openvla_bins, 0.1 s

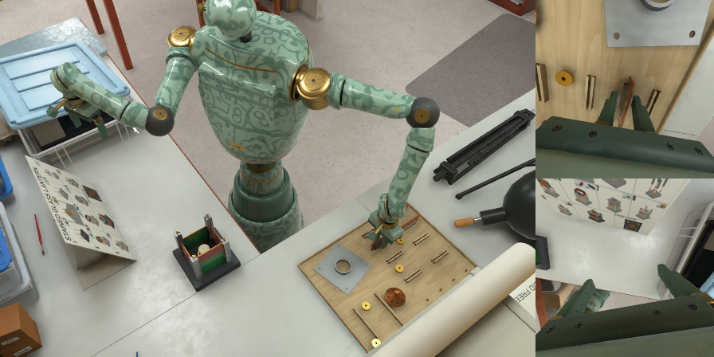R -585 -163 1476, 2 64 77, -87 -37 33, 110. L 384 213 1520, 2 63 77, -56 -63 53, 26. Base. Camera 2142, -2 -64 -77

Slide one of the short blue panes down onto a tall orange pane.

128 128 128 128 128 128 255 128 128 128 128 129 129 60 128 128 128
